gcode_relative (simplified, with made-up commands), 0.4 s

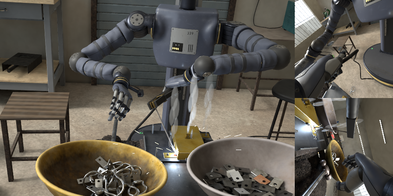R 610 -205 725, 72 -27 -64, 65 59 48, 55, tips 15 12 124, 21 82 125, 4 82 125, -12 82 121, -28 85 109. L 425 -1 736, -15 -1 -99, 46 89 -8, 0, tips 62 -97 79, 22 -42 61, 5 -44 80, -11 -34 70, -29 -46 76. Base. Camera 1660 26 1296, -90 -10 -42, -14 99 6

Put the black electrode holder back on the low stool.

T2 G91 G1 X0.2 Y0.9 Z-1.3
